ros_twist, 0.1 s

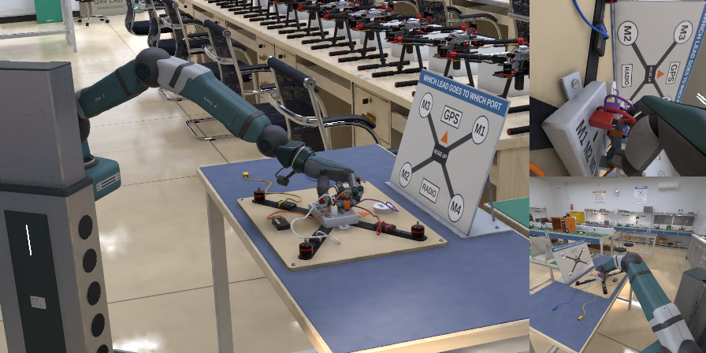R -25 -803 47, -54 -52 -66, 60 -79 13, 2, tips 16 34 106, 19 58 109, 6 45 63. Base. Camera -1761 -1385 705, 87 39 -30, 39 -92 -6

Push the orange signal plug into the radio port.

twist: {linear: {x: -0.001, y: -0.001, z: -0.016}, angular: {x: 0.00, y: 0.00, z: 0.00}}
gripper: {position: 0.000}
thumb: {thumb_x: 0.000, thumb_y: 0.000, thumb_z: 0.000}
index: {index_x: 0.000, index_y: 0.000, index_z: 0.000}
middle: {middle_x: 0.000, middle_y: 0.000, middle_z: 0.000}
cmd_vel: {linear: {x: 0.000, y: 0.000}, angular: {z: 0.00}}
